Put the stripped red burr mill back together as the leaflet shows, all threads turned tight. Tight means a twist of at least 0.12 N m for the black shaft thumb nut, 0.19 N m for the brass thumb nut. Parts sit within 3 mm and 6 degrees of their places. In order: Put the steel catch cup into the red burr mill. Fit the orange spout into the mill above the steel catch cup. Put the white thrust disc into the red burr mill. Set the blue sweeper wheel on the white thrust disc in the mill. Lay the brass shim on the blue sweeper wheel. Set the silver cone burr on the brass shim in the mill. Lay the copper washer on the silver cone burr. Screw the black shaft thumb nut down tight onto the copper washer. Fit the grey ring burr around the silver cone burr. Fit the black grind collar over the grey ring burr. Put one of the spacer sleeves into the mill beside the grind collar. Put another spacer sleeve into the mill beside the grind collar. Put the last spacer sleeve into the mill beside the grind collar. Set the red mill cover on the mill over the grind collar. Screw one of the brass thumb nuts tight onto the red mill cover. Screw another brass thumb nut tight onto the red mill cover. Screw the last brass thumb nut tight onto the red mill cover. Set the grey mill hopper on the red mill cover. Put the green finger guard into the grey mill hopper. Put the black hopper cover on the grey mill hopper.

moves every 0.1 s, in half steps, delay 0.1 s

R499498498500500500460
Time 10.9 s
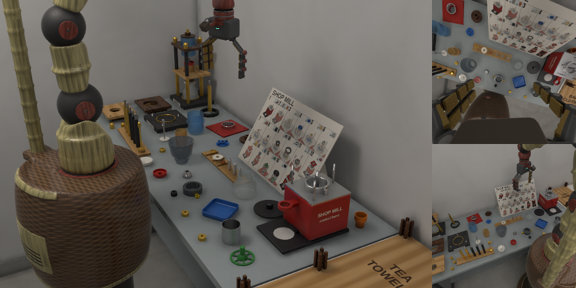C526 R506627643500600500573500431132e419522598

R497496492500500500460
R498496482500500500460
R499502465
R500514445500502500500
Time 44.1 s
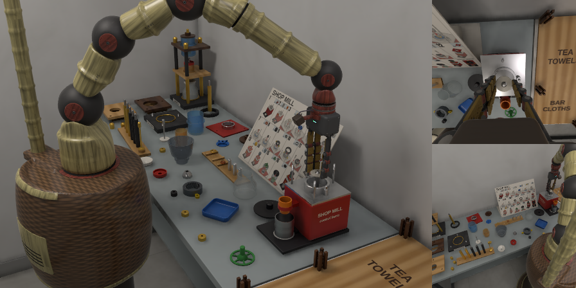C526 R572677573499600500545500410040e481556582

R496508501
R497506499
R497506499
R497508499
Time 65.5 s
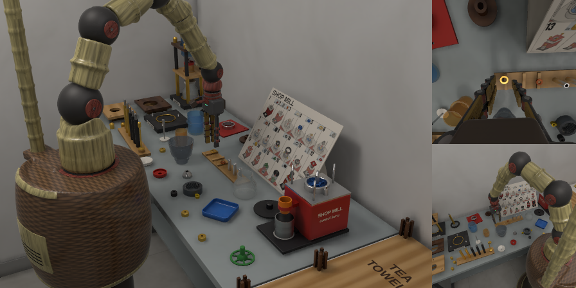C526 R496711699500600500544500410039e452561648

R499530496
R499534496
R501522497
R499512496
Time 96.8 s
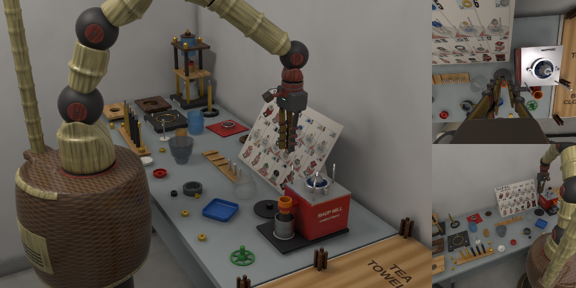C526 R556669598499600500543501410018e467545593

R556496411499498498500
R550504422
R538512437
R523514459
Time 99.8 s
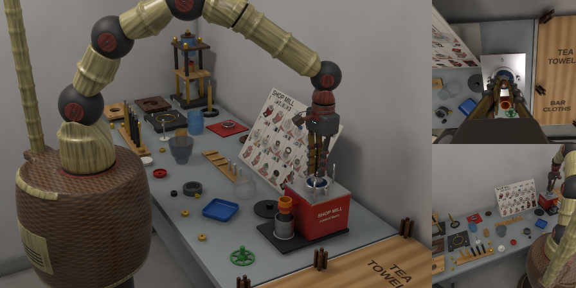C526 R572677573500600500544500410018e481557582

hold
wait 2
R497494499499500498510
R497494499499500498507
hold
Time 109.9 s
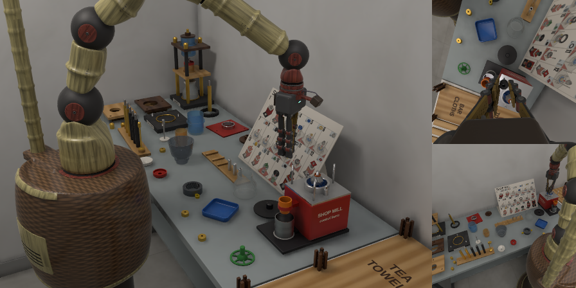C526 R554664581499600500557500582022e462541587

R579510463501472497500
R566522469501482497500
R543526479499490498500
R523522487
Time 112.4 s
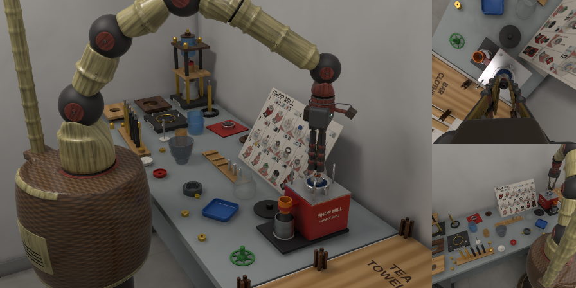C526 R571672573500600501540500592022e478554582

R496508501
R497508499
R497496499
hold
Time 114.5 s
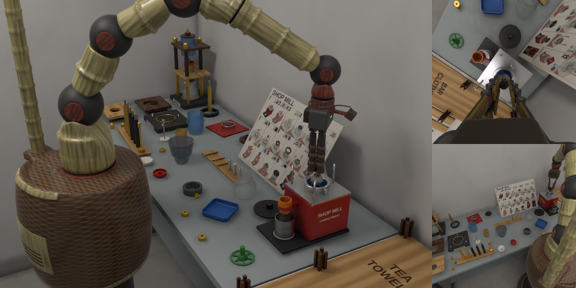C526 R572673573500600500540500592022e479555582

R497504499
R497504499
R496502501
hold
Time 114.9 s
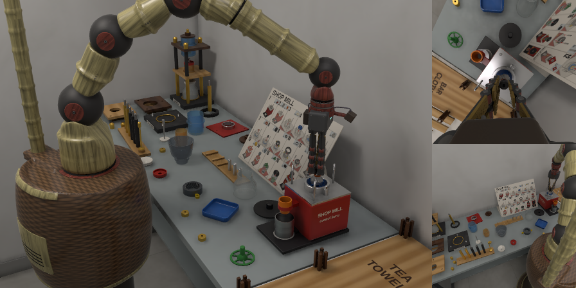C526 R572674573501600500540500592022e479555582

hold
R496500501501546502500
R497498499501592502500
R497498499500612500500
R497496499500612500500
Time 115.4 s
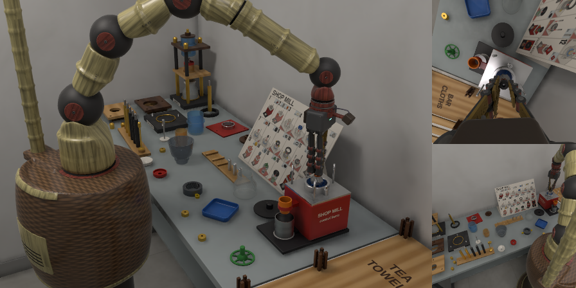C526 R572674573500600500559500581022e479555582

R497496499500612500500
R497496499500612500500
R496496498500612500500
R496496498500612500500
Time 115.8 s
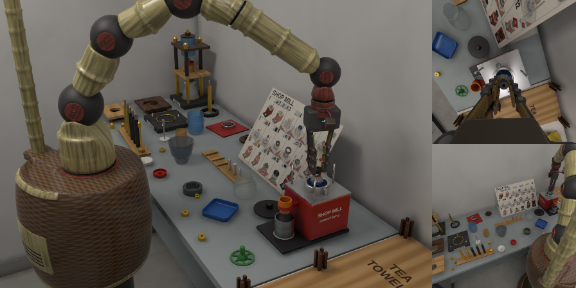C526 R572674573501600500600499502022e479555583

R494496499500612500500
R494496499500612500500
R494496499500614500500
R494496499501614502500
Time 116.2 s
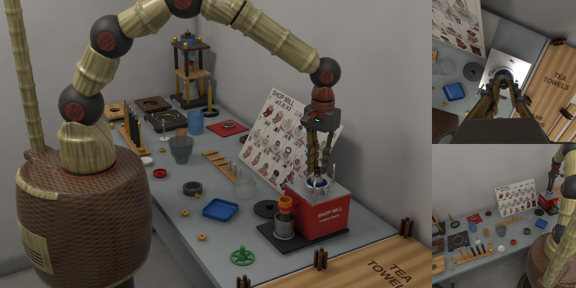C526 R572674573501600500570499428022e479555582

R494496499501612502500
R494496499500612500500
R496496501500612500500
R496496501500612500500
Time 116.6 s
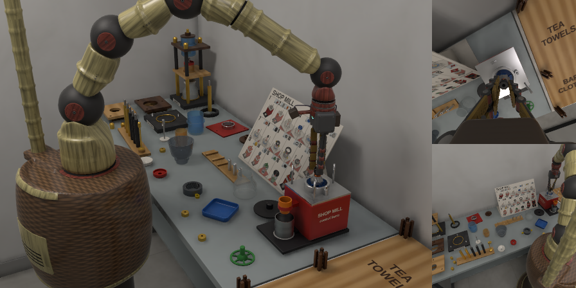C526 R572674573500600500494500400022e479555582

R496496501500612500500
R496496501500612500500
R496496501500612500500
R496496501500612500500
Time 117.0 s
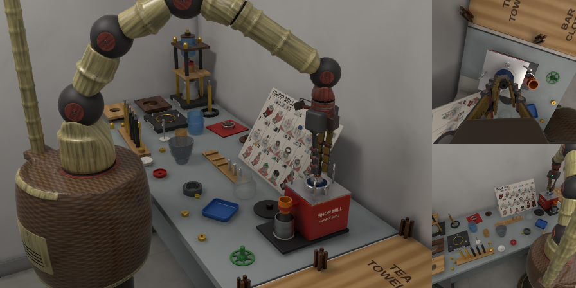C526 R572674573500600500430500428022e479555582

R496496501500612500500
R496496501500612500500
R496496501500612500500
R496496501500612500500
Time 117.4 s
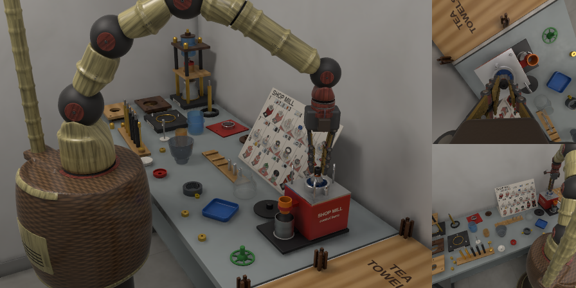C526 R572675573500600500401500512021e479555582

R496496501500612500500
R496496501500612500510
R496496501500612500508
R496496501500598500500
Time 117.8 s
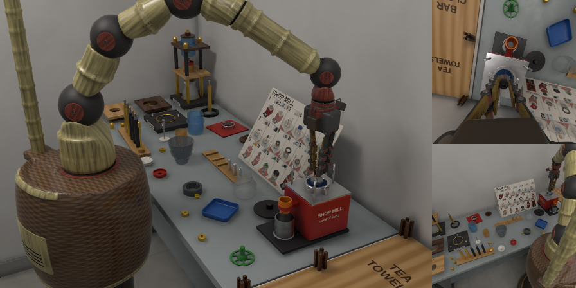C526 R572675573500600500433500574021e479555582

R496496501500522500500
R496496501500438500500
R496496501500394500500
R497496499500386500500
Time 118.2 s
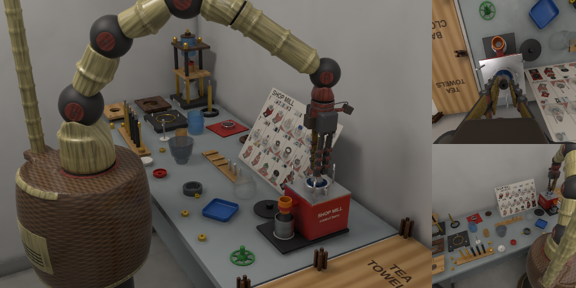C526 R572675573500600500457500590029e479555582

R499496498500386500500
R499496498500386500500
R497496499502386499500
R497496499502386499500
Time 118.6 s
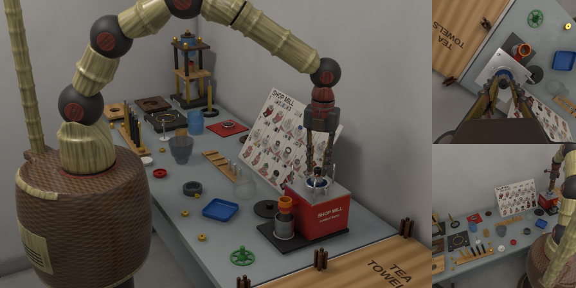C526 R572675573500600500404500529030e479556582

R497496499500386500500
R497496499500386500500
R498496501500386500500
R497496499500386500500
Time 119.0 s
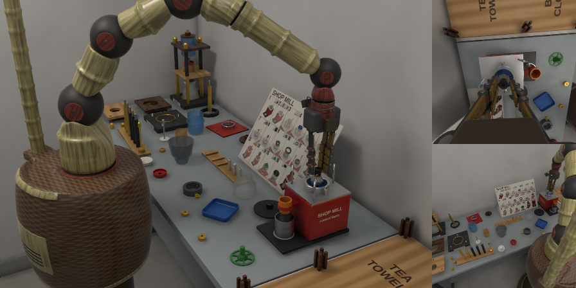C526 R572675573500600500414500449030e479556582

R497496499500386500500
R497496499500386500500
R497496499500386500500
R496496501500386500500
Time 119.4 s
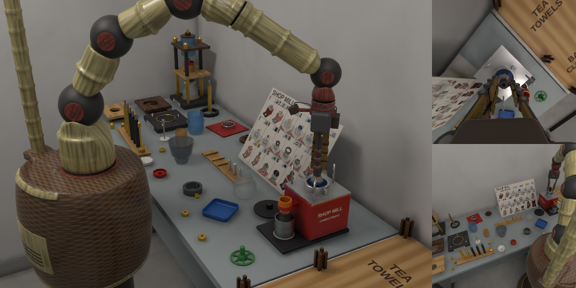C526 R572675573500600500481500402030e480556582

R497496502500386500500
R498496501502386499500
R497496499502386499500
R497496499500386500500
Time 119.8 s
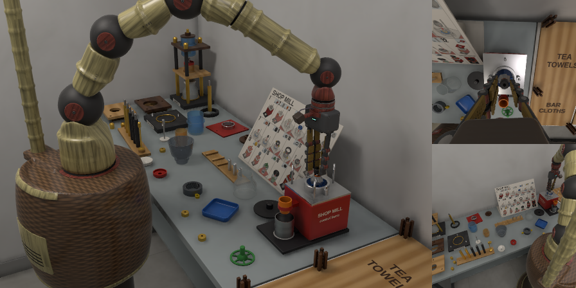C526 R572675573500600500560500420030e480556582

R497496499499386498500
R498496501499386498500
R496496501500386500500
R496496501500386500500
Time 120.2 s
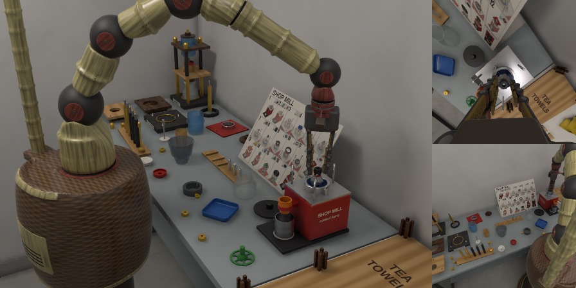C526 R572675573500600500598500480030e479555582

R497496499500386500500
R497496499500386500488
R496496501500386500500
R496496501500394500500
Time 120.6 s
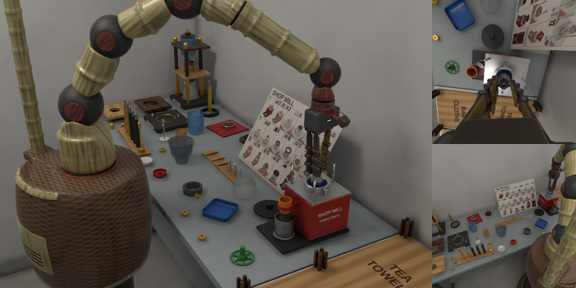C526 R572675573500600500574500567030e479556582

R496496501500432500500
hold
R497496499
hold
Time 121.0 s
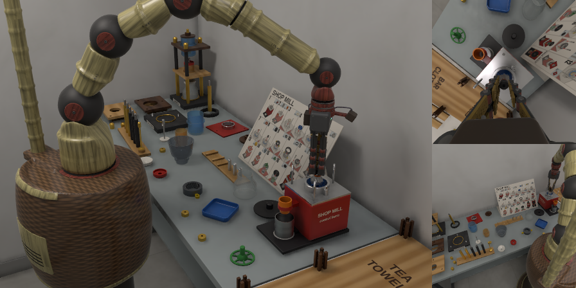C526 R572675573500600500531500595022e479555583

hold
R497496499502500499495
hold
hold
R497496499500546500500
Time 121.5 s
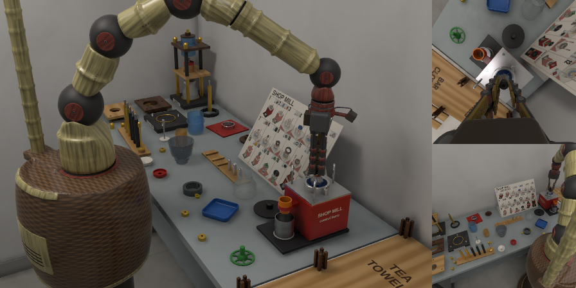C526 R572675573500600500532500595022e479555582

R497496499500592500500
R497496499500612500500
R496496501500614500500
R496496501500614500500
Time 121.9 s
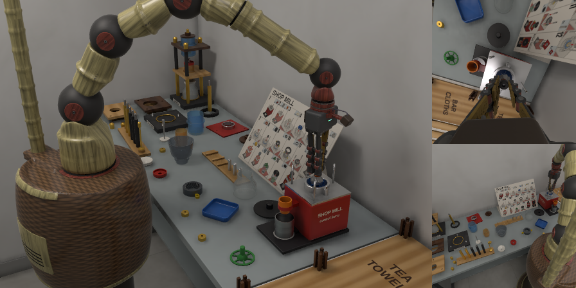C526 R572675573500600500568499573022e479555582

R494496499500614500500
R494496499500614500500
R494496499500614500500
R494496499501614502500
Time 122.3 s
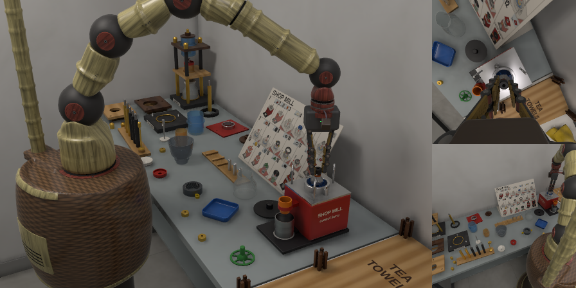C526 R572675573501600500599499488022e479555582

R494496499501614502500
R493496500501614502500
R493496500498614501500
R493496500498614501500
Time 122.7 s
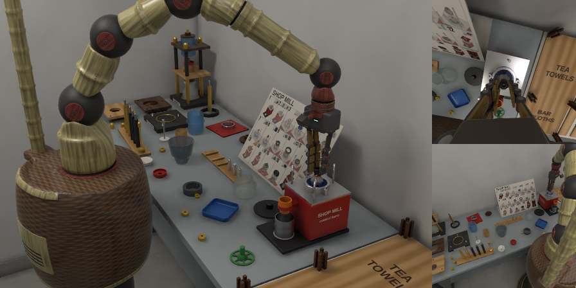C526 R572675573501600500566499425022e479555582

R493496500501614502500
R493496500503614501500
R494496502501614502500
R494496502500614500500
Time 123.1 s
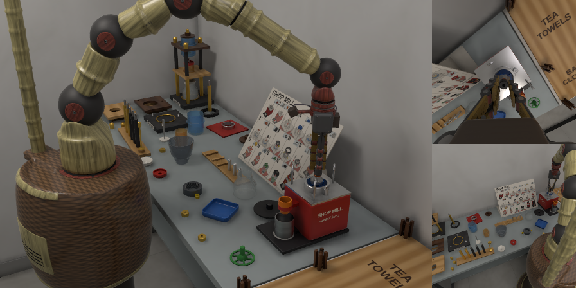C526 R572675573500600500479500402022e479555582

R494496502500614500500
R494496502500614500500
R494496502501614502500
R494496502500614500500
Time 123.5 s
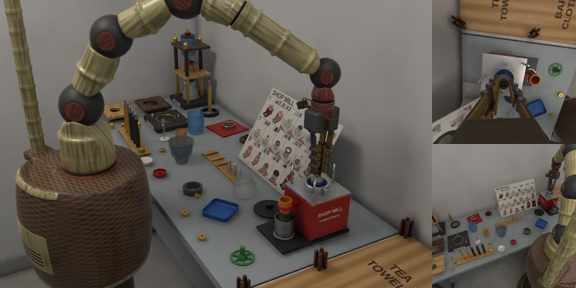C526 R572675573500600499413500450021e479555582

R494496502500616500500
R494496502500616500500
R494496502502614499500
R494496502502614499500
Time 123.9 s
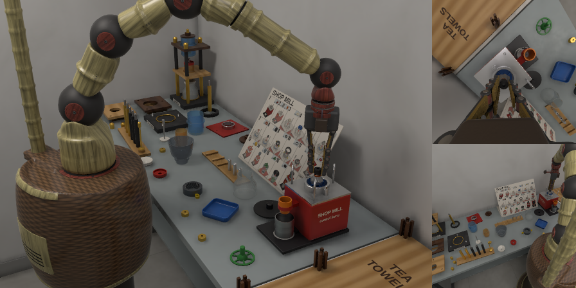C526 R572675573500600499405500531021e479555583

R494496502500614500510
R496496501501614502508
R496496501501598502500
R496496501500522500500
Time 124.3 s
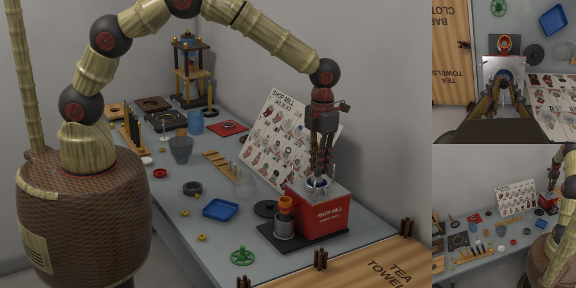C526 R572675573501600500459500591021e479555582

R496496501500438500500
R497496502500394500500
R497496499500386500500
R497496499500386500500
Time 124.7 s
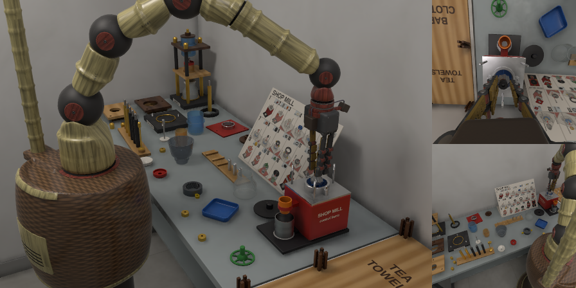C526 R572675573500600500439500580030e479555582

R497496499500386500500
R497496499500386500500
R497496499500386500500
R497496499500386500500
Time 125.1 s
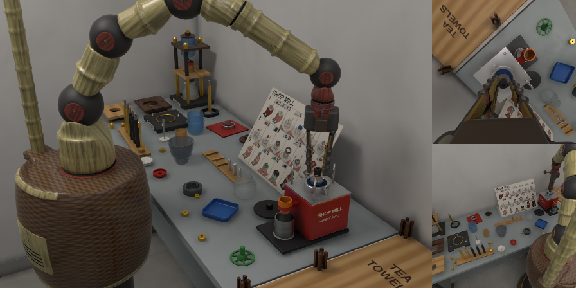C526 R572675573500600500400500508030e479556582

R497496499500386500500
R497496499500386500500
R497496499500386500500
R497496499500386500500
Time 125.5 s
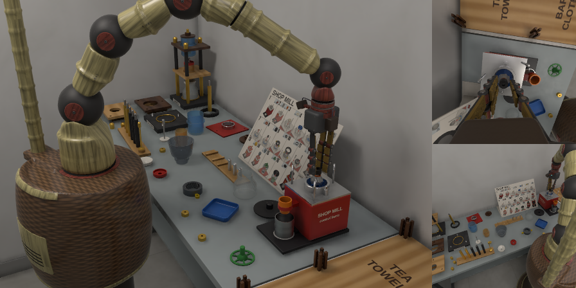C526 R572675573500600500427499432030e479556583

R497496499500386500500
R497496499500386500500
R496496501500386500500
R496496501500386500500
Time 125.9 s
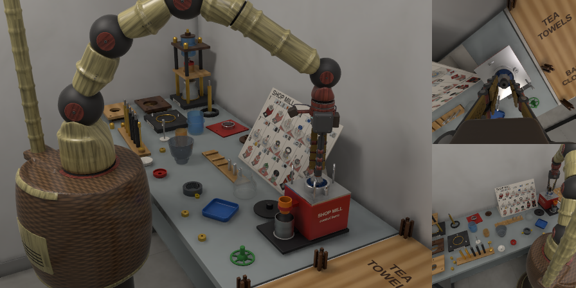C526 R572675573500600499502499400030e479556583

R497496499500386500500
R497496499500386500500
R497496499500386500500
R498496501500386500500
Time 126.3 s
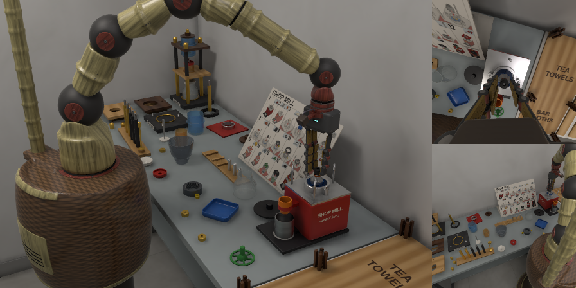C526 R572675573500600499575499434030e479556582

R498496501500386500500
R496496501500386500500
R496496501500388500500
R496496501500388500500
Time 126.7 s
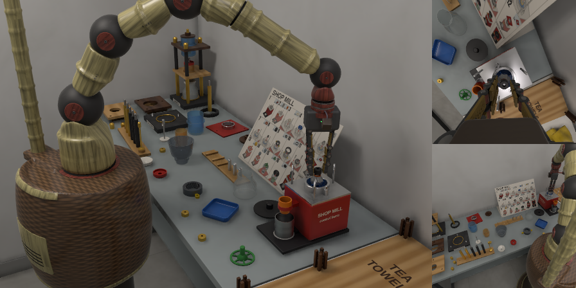C526 R572675573500600499599500512030e479556583

R497496499502386499488
R497496499502386499500
R497496499500394500500
R496496501500432500500
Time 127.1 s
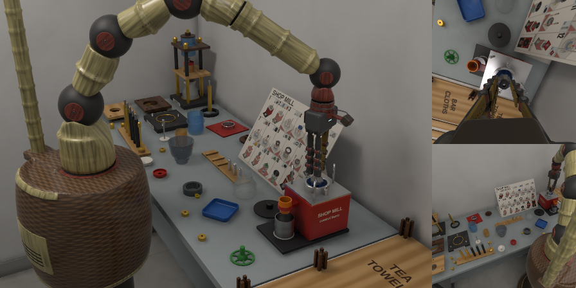C526 R572675573500600500567500575030e479556582

R497496502500474500500
hold
hold
hold
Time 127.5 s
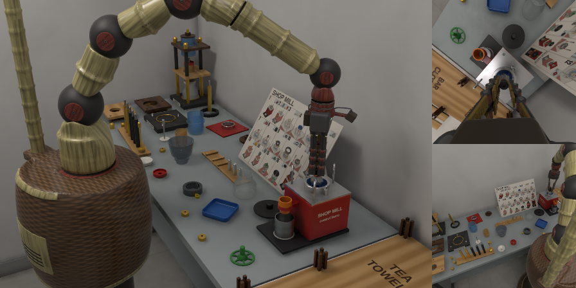C526 R572675573500600500532500595022e479556582

R497496499500500500494
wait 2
R497496499499546498500
R497496499499592498500
R497496499500612500500
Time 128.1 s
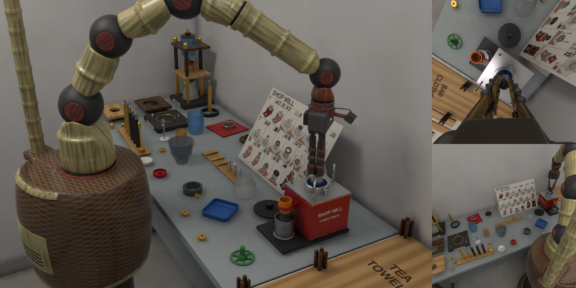C526 R572675573500600500543500590022e479556582

R497496499500614500500
R496496498500614500500
R496496498500614500500
R496496498500614500500
